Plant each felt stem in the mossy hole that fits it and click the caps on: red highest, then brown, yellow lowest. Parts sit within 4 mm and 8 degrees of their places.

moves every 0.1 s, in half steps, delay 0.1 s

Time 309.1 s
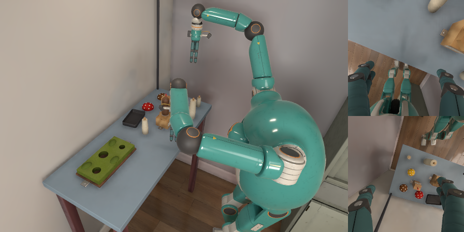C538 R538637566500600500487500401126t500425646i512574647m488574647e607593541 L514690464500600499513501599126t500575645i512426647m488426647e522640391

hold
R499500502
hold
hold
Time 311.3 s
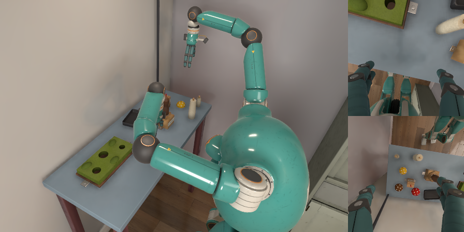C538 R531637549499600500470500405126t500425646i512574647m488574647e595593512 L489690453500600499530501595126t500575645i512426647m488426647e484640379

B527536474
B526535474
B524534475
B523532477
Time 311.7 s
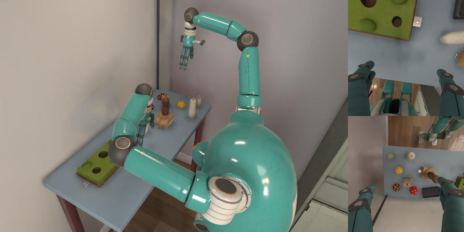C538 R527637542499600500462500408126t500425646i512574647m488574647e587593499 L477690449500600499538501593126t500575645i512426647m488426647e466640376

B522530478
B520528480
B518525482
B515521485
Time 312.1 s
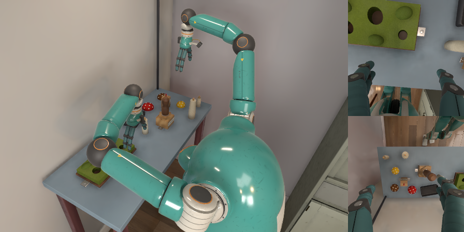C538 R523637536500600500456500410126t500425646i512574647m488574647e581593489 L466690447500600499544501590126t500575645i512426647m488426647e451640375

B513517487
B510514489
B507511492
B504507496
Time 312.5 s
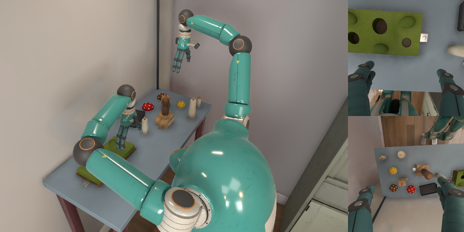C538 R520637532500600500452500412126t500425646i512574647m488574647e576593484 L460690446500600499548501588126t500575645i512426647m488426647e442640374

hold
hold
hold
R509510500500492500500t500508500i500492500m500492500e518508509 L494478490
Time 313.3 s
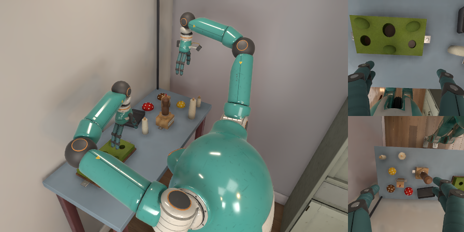C538 R523640531500600500464500407110t500436646i512563647m488563647e581595485 L456682440500600500548500587126t500575645i512426647m488426647e438636368

R527538496500450500500t500506500i500489500m500489500 L451466413e474466409
R525538495500448500500t500506500i500488500m500488500 L450468412e479474407
R525536495500448500500t500507500i500489500m500489500 L451468413
R522536496500448500500t500507500i500489500m500489500 L453472414
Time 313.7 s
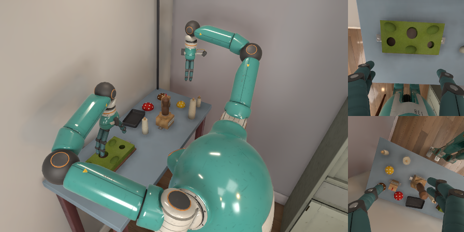C538 R530650530499600500506501400088t500444646i512549647m488549647e594605491 L444673418500600500548500587126t500575645i512426647m488426647e431630344

R520536497498448499500t500508500i500495500m500495500 L451474413e498482410
R517536498499448497500t500508500i500495500m500495500 L450472412e508472409
R515538497500448500500t500509500i500496500m500496500 L451468413e511478415
R516538495500448500500t500509500i500496500m500496500 L451470413
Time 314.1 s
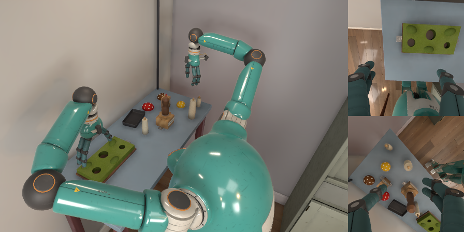C538 R534658529500600500545500411071t500453646i512541647m488541647e600611493 L434666399500600500548500588126t500575645i512426647m488426647e432625324

R515542497500448500500t500501500i500497500m500497500 L451474413
R514540499500448500500t500509499i500490499m500490499 L451470413
R513542498500448500500t500502500i500498500m500498500 L452470411
R510544498500452500500t500511498i500493499m500493499 L451470413e529484434
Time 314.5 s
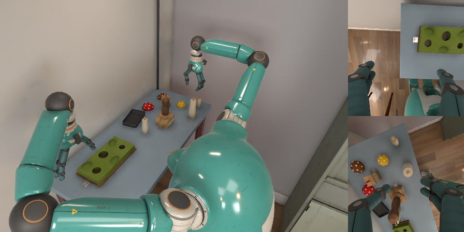C538 R538667529500600500576500435057t500461646i512535647m488535647e604612492 L423660379500600500548500587126t500575645i512426647m488426647e436626308

R507546499500454500500t500499500i500504500m500504500 L451472413e533478438
R505542498500462500500 L453472418
R503534499500470500500 L458476425499500502500
R500524500500480500500 L468482445
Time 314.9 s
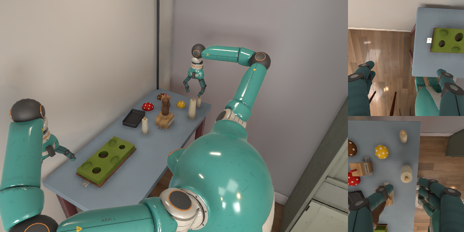C538 R539677528500600500593500462057t500462645i512536646m488536646e605613493 L413654361501600500548500587126t500575645i512426647m488426647e442623296

R500516500500488500500 L480488465
R502510501 L491496486500500500500
R502506501 L497500496
R500502500 L500500500
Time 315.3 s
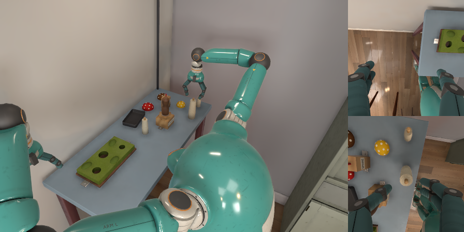C538 R539680528500600500595500470059t500461645i512537646m488537646e605613493 L409652354500600500549500587126t500575645i512426647m488426647e443623294

hold
hold
hold
R499520502t500505500i500495500m500495500
R499540502502502501500
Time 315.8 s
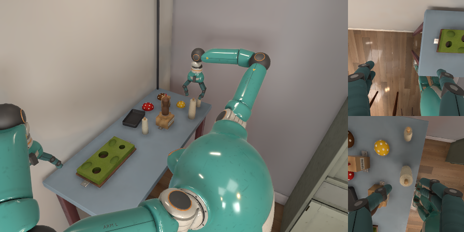C538 R539680528500600500595500470059t500461645i512537646m488537646e605613493 L409652354500600500549500587126t500575645i512426647m488426647e443623294

R499548502t500505500
R502544501t500505500i500495500m500495500
R500540500t500505500i500495500m500495500
R500536500t500505500i500495500m500495500
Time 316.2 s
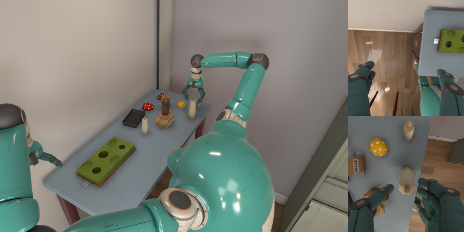C538 R539689529500600500595501469049t500467646i512532646m488532646e604614494 L409652354500600500549500587126t500575645i512426647m488426647e443623294

R500526500t500505500i500495500m500495500
R500518500t500505500i500495500m500495500
Rt500505500i500495500m500495500
R500502500t500505500i500495500m500495500
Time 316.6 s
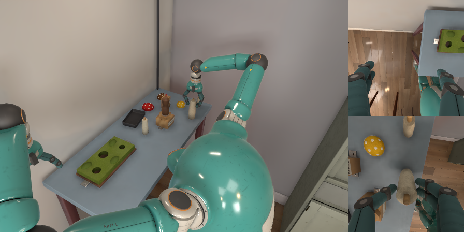C538 R539696529500600500595501469036t500473646i512526646m488526646e603616495 L409652354500600500549500587126t500575645i512426647m488426647e443623294

Rt500505500i500495500m500495500
Rt500500499i500501500m500499500
Rt500507498i500495499m500495499
Rt500515495i500490497m500490497
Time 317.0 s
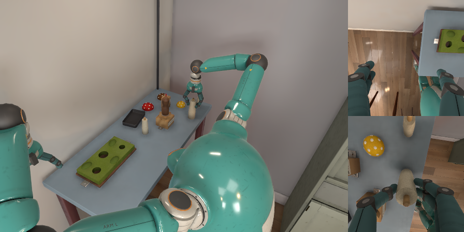C538 R539696529500600500595501469032t500475645i512524647m488523647e603616495 L409652354500600500548500587126t500575645i512426647m488426647e443623294

R500496500i500489497
R498480499
R496460495i500488497m500489497
R484438483t500514495i500488496
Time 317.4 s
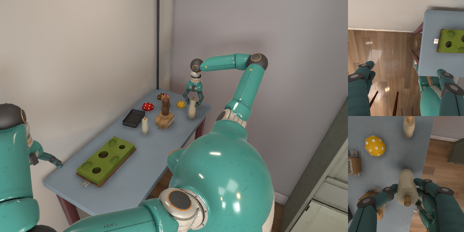C538 R539693529499600500595501469029t500477645i512523647m488523647e603615495 L409652354500600500548500587126t500575645i512426647m488426647e443623294

R469424465t500515495i500487496m500487496
R456428447t500517494i500486496m500486496
R444444436t500519493i500484495m500485495
R436456429501498498500
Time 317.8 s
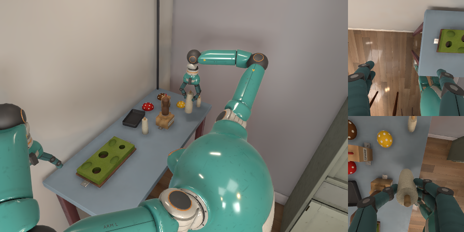C538 R531678519499600501595501469029t500477645i512523647m488522647e603615495 L409652354500600500548500587126t500575645i512426647m488426647e443623294

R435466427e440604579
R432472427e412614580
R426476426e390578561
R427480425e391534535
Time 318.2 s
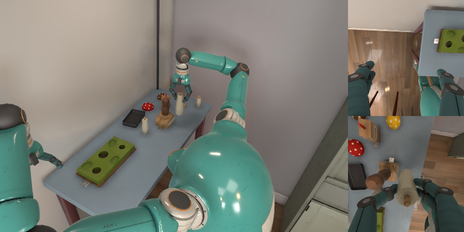C538 R516671503500600501595501470028t500477645i512523646m488522646e590634510 L409652354500600500548500587126t500575645i512426647m488426647e443624294

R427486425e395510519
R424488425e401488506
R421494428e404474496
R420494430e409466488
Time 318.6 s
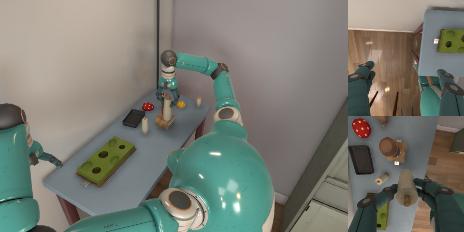C538 R498668485501600501595500470028t500477645i512523646m488522646e561636514 L409652354500600500548500587126t500575645i512426647m488426647e443623294

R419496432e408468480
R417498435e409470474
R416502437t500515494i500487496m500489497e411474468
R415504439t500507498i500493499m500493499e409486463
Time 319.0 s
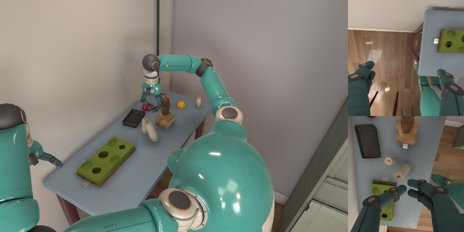C538 R479668470501600501595500470000t500495639i512508642m488508642e540629508 L409652354500600500548500587126t500575645i512426647m488426647e443623294

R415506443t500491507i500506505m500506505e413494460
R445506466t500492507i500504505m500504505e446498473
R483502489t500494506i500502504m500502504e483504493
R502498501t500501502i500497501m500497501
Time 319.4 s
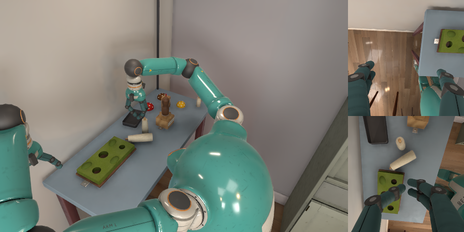C538 R467669462501600501595499470005t500490644i512511646m488511646e527628502 L409652354500600500548500587126t500575645i512426647m488426647e443623294

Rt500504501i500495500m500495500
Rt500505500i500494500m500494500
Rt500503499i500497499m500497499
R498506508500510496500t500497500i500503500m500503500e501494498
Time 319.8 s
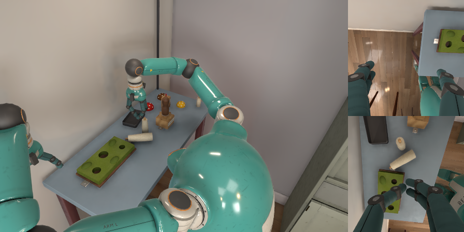C538 R468668462500600500595500470000t500493646i512507647m488506647e528629502 L409652354500600500549500587126t500575645i512426647m488426647e443623294

R498514521503522490500t500482501i500517501m500518501e500486496
R496532529506538485500t500474501i500527501m500524501e492492494
R494552533509552480500t500472500i500523500m500527500e480508491
R493562530513560475500i500519499m500519499e473502483
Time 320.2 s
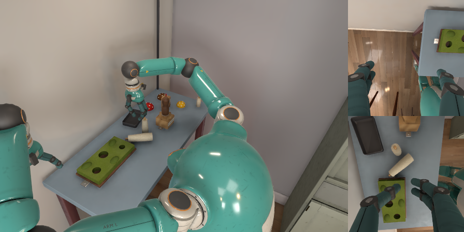C538 R467676468512599503583491445038t500471647i512527648m488526648e525628501 L409652354500600500548500587126t500575645i512426647m488426647e443624294

R494562524516562474500e467502478
R496562520519562476500e460510477
R496568516522560476500e458512473
R495568513526556477500m500501500e455512469
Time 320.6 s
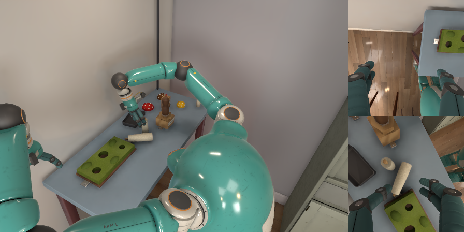C538 R467688472530595505551488415058t500461646i512537647m488537647e520629497 L409652354500600500548500587126t500575645i512426647m488426647e443623294

R496564512526550482500e458522473
R499556506519538485500e467528480
R498540504514524491500
R499522502506512497500
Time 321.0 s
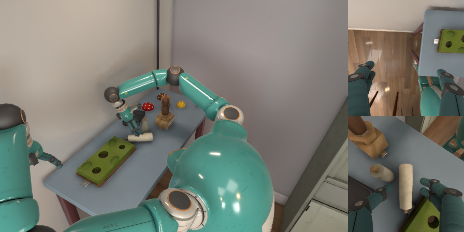C538 R466701474545589508519499402059t500461646i512537647m488537647e511633491 L409652354500600500548500587126t500575645i512426647m488426647e443623294

R500512500503504499500
R500504500
hold
hold
R501518498t500505500i500495500m500495500
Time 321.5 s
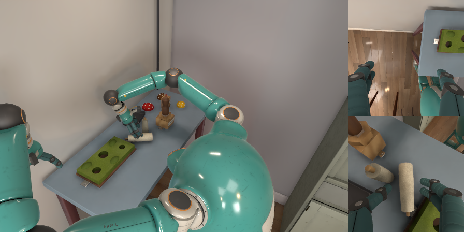C538 R466703474546588508516501401059t500461646i512537647m488537647e509635490 L409652354500600500548500587126t500575645i512426647m488426647e443623294

R501538498499500502500
R502544501t500505500i500495500m500495500
R502540501499500502500t500505500i500495500m500495500
R500530500t500506500i500495500m500495500
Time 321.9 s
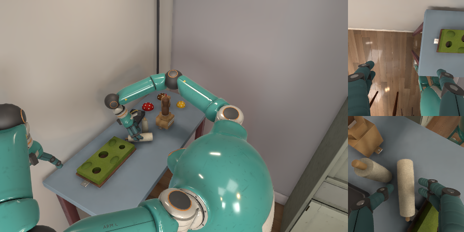C538 R466711474546589508516500401050t500466646i512533647m488533647e509639491 L409652354500600500548500587126t500575645i512426647m488426647e443623294

R500520500t500506500i500495500m500495500
R500510500t500506500i500495500m500495500
Rt500506500i500495500m500495500
Rt500506500i500495500m500495500
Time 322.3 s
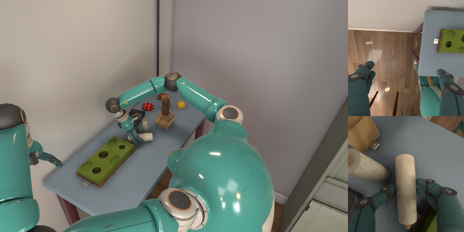C538 R466714474545589508516500401038t500473646i512527647m488527647e508641491 L409652354500600500548500587126t500575645i512426647m488426647e443623294

Rt500501500i500499500m500495500
Rt500505498i500496499m500497499
Rt500513495i500491497m500492497
R500496500t500521492i500485495m500487495
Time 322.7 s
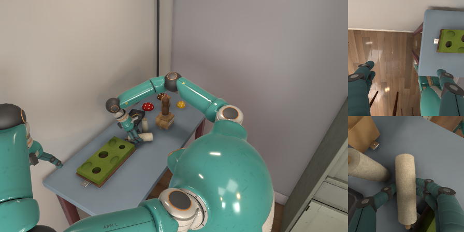C538 R466714474545589508516500401034t500475646i512526647m488525647e508641491 L409652354500600500548500587126t500575645i512426647m488426647e443623294

R500480500t500521492i500484495m500485495
R500462500t500520493
R500454500
R500454500
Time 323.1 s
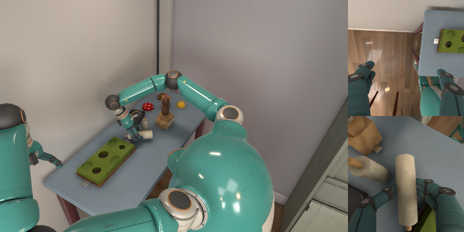C538 R466708474545589508516500401032t500476645i512526646m488525646e509637491 L409652354500600500548500587126t500575645i512426647m488426647e443623294

R500452500
R500452500
R500458500
R500468500e501474494
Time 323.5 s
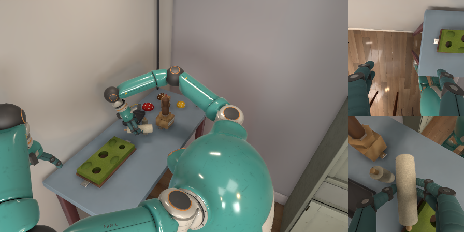C538 R466698474545589508516500401032t500476645i512526646m488525646e511632491 L409652354500600500548500587126t500575645i512426647m488426647e443623294

R500482500e499480493
R500494500
hold
hold
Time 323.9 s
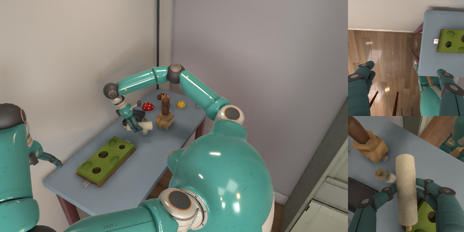C538 R466695474545589508516500401032t500476645i512526646m488525646e511630490 L409652354500600500548500587126t500575645i512426647m488426647e443623294

hold
hold
R492482494497498510500
R483466484492498523500
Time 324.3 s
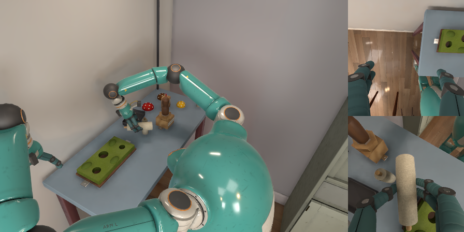C538 R466695474545589507516500401032t500476645i512526646m488525646e511630490 L409652354500600500548500587126t500575645i512426647m488426647e443623294

R474464472487498536500
R464470465484496543500
R461476463483496548500
R463484464485496549500
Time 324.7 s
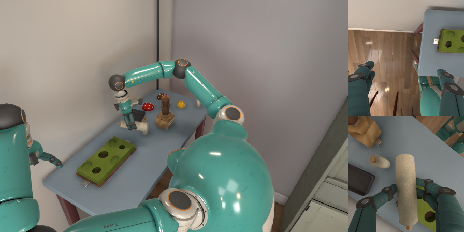C538 R458687466513599498520495402032t500476645i512526646m488525646e520625496 L409652354500600500548500587126t500575645i512426647m488426647e443623294

R463488462485496549500
R464490465485496549500
R466492466484496551500
R466496466484496551500
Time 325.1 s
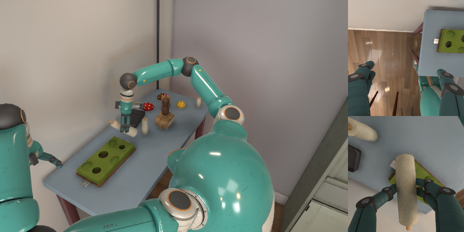C538 R450685459480597488524493403032t500476645i512526646m488525646e526625500 L409652354500600500548500587126t500575645i512426647m488426647e443623294

R464498465487496550500
R463500464487496550500
R461502463486496552500
R459506462486496552500
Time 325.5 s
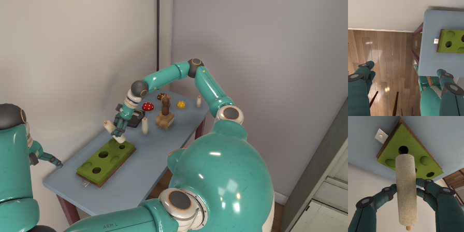C538 R441685451446581478530494405032t500476645i512526646m488525646e534629506 L409652354500600500548500587126t500575645i512426647m488426647e443623294

R458512459488496548500
R458516459490498544500e483562507
R468520467493498535500
R478522477494498524500
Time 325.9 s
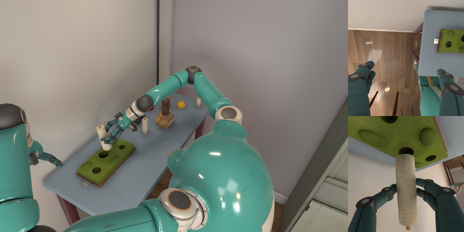C538 R431688442421554470534498406032t500476645i512526646m488525646e532644508 L409652354500600500548500587126t500575645i512426647m488426647e443624294

R489516492497500514500e498560504
R496512500e502540501
R499506502e502518501
hold
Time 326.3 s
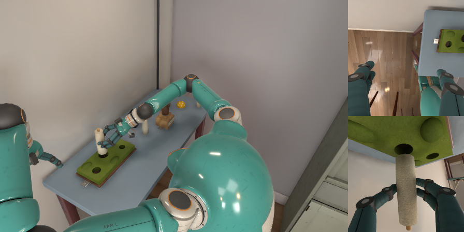C538 R429690441418549469534498406032t500476645i512526646m488525646e532652509 L409652354500600500549500587126t500575645i512426647m488426647e443623294

hold
hold
hold
hold
R500502500
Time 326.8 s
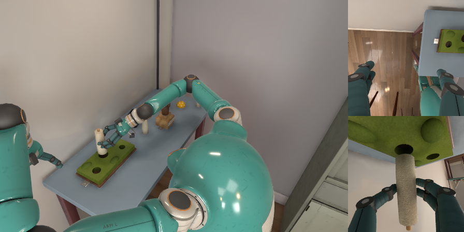C538 R429690441418549470534498406032t500476645i512526646m488525646e532653509 L409652354500600500549500587126t500575645i512426647m488426647e443623294

R500508500
R500510500
R500510500
R502510501
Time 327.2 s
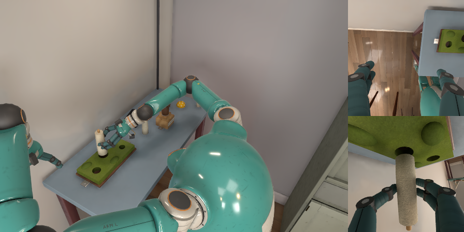C538 R429692441418549470534498406032t500476645i512526646m488525646e532654509 L409652354500600500548500587126t500575645i512426647m488426647e443623294

R502512501
R500512500e502522501
R500510500
R500512500
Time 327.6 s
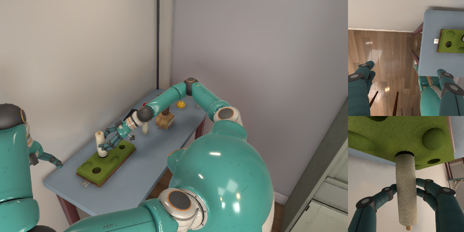C538 R429695441418549470534498406032t500476645i512526646m488525646e532658509 L409652354500600500548500587126t500575645i512426647m488426647e443624294

R500510500
R500512500
R500512500
R500512500
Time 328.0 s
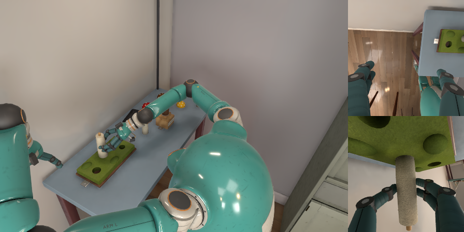C538 R429697441418549470534498406032t500476645i512526646m488525646e532659509 L409652354500600500548500587126t500575645i512426647m488426647e443623294

R500512500
R500514500e503522499
R500514500
R500512500500500500500
